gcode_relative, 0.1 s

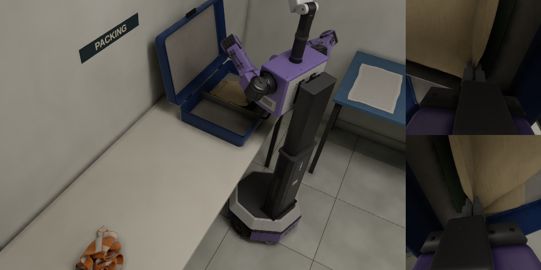R 375 -216 61, 20 20 -96, 92 29 26, 7. L 319 -33 61, 29 -6 -96, -92 -28 -26, 8. Base. Camera -804 1422 1535, 51 -49 -70, -65 -75 5

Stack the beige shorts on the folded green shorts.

T1 G91 G1 X-2.8 Y-1.2 Z-3.7 A0.0 B0.0 C0.0 S4.8
T2 G91 G1 X-2.6 Y-0.5 Z-3.0 A0.0 B0.0 C0.0 S8.2
